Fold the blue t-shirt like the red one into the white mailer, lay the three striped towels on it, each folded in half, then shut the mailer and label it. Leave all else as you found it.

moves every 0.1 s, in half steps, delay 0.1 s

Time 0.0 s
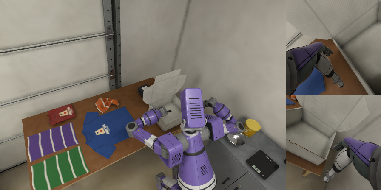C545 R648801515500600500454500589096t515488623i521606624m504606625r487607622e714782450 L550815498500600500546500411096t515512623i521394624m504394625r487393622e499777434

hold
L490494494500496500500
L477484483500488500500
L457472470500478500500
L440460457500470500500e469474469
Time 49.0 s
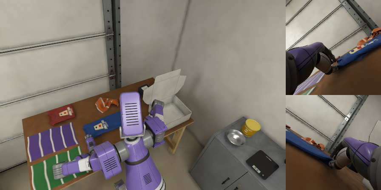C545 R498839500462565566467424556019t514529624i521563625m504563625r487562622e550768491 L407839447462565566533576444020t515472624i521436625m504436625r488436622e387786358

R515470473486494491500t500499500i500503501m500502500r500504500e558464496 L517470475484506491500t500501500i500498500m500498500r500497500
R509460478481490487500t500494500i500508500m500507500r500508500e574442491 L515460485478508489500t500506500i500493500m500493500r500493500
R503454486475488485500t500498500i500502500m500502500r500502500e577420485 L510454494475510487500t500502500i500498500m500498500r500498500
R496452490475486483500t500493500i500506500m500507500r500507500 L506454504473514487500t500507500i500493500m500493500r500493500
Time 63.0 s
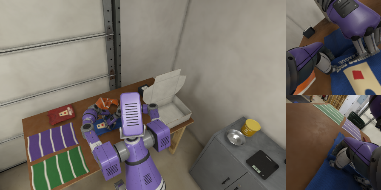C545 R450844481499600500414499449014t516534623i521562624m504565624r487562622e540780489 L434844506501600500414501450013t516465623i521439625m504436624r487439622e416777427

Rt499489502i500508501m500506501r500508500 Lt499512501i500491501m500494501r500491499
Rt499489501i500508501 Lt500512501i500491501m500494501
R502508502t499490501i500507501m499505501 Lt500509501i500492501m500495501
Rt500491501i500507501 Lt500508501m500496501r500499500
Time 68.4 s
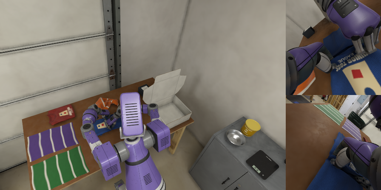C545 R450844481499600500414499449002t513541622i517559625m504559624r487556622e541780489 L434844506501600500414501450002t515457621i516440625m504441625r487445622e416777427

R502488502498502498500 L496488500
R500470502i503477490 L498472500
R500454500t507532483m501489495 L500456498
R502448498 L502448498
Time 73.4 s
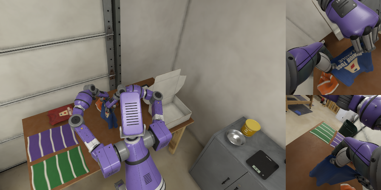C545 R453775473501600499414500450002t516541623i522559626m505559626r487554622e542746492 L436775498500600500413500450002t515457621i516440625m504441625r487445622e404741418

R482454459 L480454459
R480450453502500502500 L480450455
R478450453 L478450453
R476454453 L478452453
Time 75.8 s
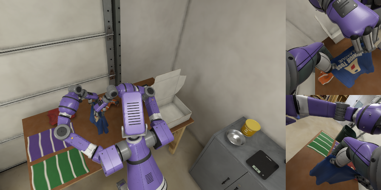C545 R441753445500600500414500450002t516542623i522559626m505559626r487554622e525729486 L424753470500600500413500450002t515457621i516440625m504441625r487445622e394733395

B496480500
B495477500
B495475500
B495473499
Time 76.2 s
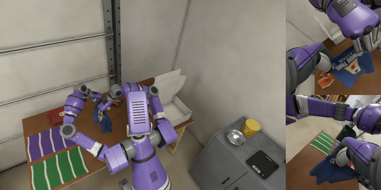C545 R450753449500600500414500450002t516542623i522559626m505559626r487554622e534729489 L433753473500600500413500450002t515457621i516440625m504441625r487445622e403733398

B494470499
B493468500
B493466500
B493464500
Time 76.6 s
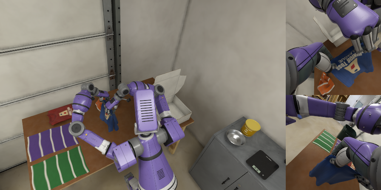C545 R462753453500600500414500450002t516542623i522559626m505559626r487554622e547729493 L445753478500600500413500450002t515457621i516440625m504441625r487445622e415733402

B493462500
B492461500
B492460499
B492460499
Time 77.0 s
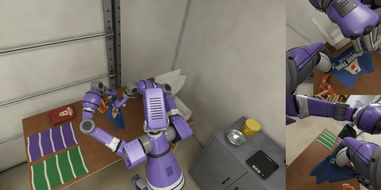C545 R478753459500600500414500450002t516541623i522559626m505559626r487554622e562729498 L461753484500600500413500450002t515457621i516440625m504441625r487445622e431733408

B492460500
R498500500 B491458500
B491458500
B491459500
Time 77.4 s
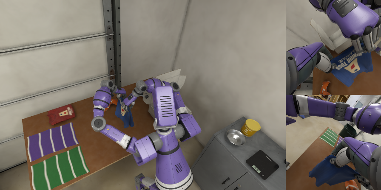C545 R494753464500600500413500450002t516541623i522559626m505559626r487554622e579729504 L478753489500600500413500450002t515457621i516440625m504441625r487445622e448733414

B492459500
B492460500
B492460499
B492461499
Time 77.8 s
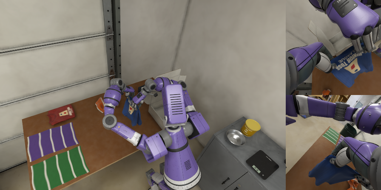C545 R511753470500600500413500450002t516542623i522559626m505559626r487554622e595729510 L494753495500600500413500450002t515457621i516440625m504441625r487445622e464733419

B492462500
B492463500
B493465500
B494467500
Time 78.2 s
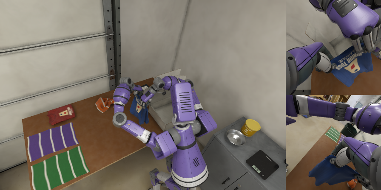C545 R526753475499600500413500450002t516542623i522559626m505559626r487554622e610729515 L509753500500600500413500450002t515457621i516440625m504441625r487445622e479733424

B494469500
B494471499
B494474499
B495476500
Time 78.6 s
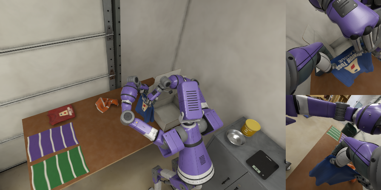C545 R538753479499600500413500450002t516542623i522559626m505559626r487554622e622729519 L521753504500600500413500450002t515457621i516440625m504441625r487445622e491733429

B496478500
B496481500
B497485500
B497487500
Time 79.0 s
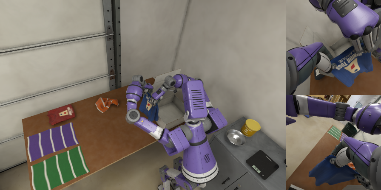C545 R545753482499600500413499450002t516542623i522559626m505559626r487554622e630729521 L529753507500600500413500450002t515457621i516440625m504441625r487445622e498733431

B498490500
B499493500
hold
hold
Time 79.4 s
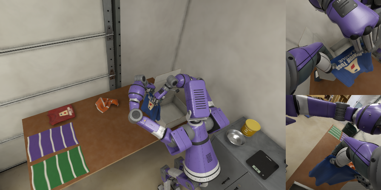C545 R548753483499600500413499450002t516542623i522559626m505559626r487554622e633729522 L532753508500600500413500450002t515457621i516440625m504441625r487445622e501733432

hold
hold
hold
hold
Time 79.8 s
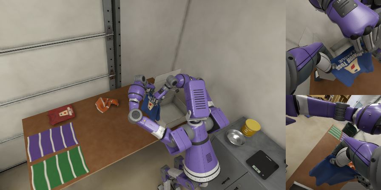C545 R548753483500600500413500450002t516541623i522559626m505559626r487554622e633729522 L531753508500600500413500450002t515457621i516440625m504441625r487445622e501733432

hold
hold
hold
hold
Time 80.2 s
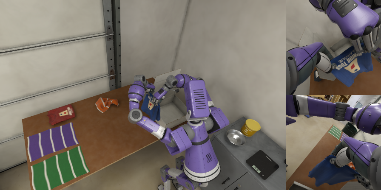C545 R548753483500600500413500450002t516542623i522559626m505559626r487554622e633729522 L531753508500600500413500450002t515457621i516440625m504441625r487445622e501733432

hold
hold
hold
hold
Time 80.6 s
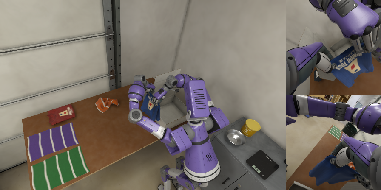C545 R548753483500600500413500450002t516542623i522559626m505559626r487554622e633729522 L531753508500600500413500450002t515457621i516440625m504441625r487445622e501733432

hold
hold
hold
R500502500 L500502500
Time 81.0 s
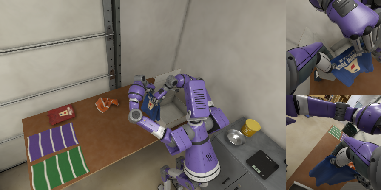C545 R548753483500600500413500450002t516542623i522559626m505559626r487554622e633729522 L531753508500600500413500450002t515457621i516440625m504441625r487445622e501733432

R500508500 L500508500
R502518502 L502518502
R502530504 L502530504
R502540504 L502540504
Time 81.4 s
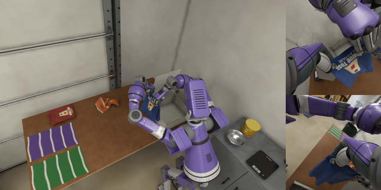C545 R548756483500600500413500450002t516542623i522559626m505559626r487554622e633731523 L532756508500600500413500450002t515457621i516440625m504441625r487445622e501735432

R504544504 L502544504
R504542504 L504544504
R506540506 L506540506500498500500
R510538508500498498500 L510538508
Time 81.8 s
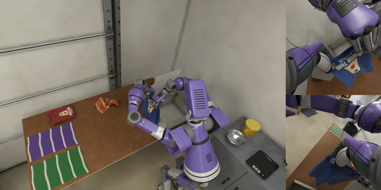C545 R549765484500600500413500450002t516542623i522559626m505559626r487554622e635736525 L532765509500600500413500450002t515457621i516440625m504441625r487445622e499740431

R516532511e520514509 L514534511e500508502
R519528513e526512509 L519528515
R525522515e532512509 L525522517
R529518519 L529518519
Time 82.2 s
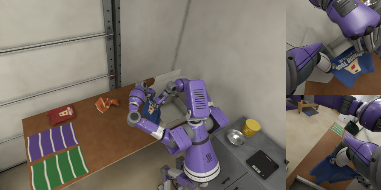C545 R553771487500600500414500449002t516541623i522559626m505559626r487554622e640739527 L536771512500600500414500450002t515457621i516440625m504441625r487445622e500741433

R531514521 L531514521
R535510523 L535508523
R537510524 L537512524
R537508524 L537510524e513498525
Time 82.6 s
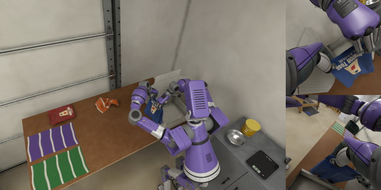C545 R560774491500600500414500449002t516541623i522559626m505559626r487554622e648742529 L543774516500600500414500450002t515457621i516440625m504441625r487445622e502742438

R537510524 L537510524e515492525
R537512524 L537510524
R537512524 L537512522
R537512522 L535512521
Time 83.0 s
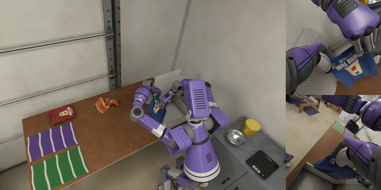C545 R568776496500600500414500449002t516541623i522559626m505559626r487554622e656745529 L551776521500600500414500450002t515457621i516440625m504441625r487445622e505741444

R537514522 L535514521
R535514521 L535516523
R535516521 L535518521
R535518521 L535518521
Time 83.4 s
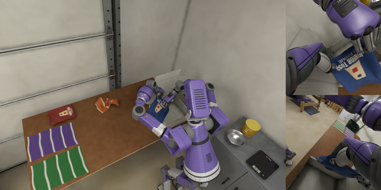C545 R575779501500600500414500449002t516541623i522559626m505559626r487554622e665748529 L558779526500600499414500450002t515457621i516440625m504441625r487445622e509743449

R535518519 L535518519
R533520519e540508492 L535520519e515500525
R533520519 L533520519e517498519
R533520519 L533520519
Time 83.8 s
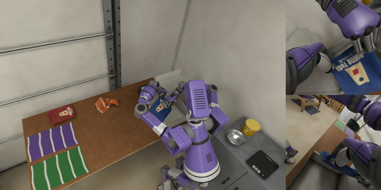C545 R582783505500600500414500449002t516541623i522559626m505559626r487554622e673750528 L566783530500600499414500450002t515457621i516440625m504441625r487445622e512743454

R533522519 L533522519
R533524519 L531526519
R531526519 L531526519
R529526517 L529526517
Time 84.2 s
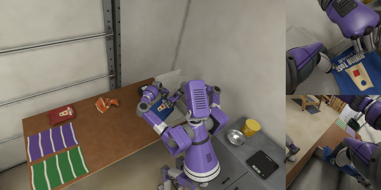C545 R589788509500600500414500449002t516541623i522559626m505559626r487554622e680754525 L572788534500600500414500450002t515457621i516440625m504441625r487445622e517745459

R529530517 L529528517
R527530515 L527530515
R525532515 L525532515
R525532515 L525532515
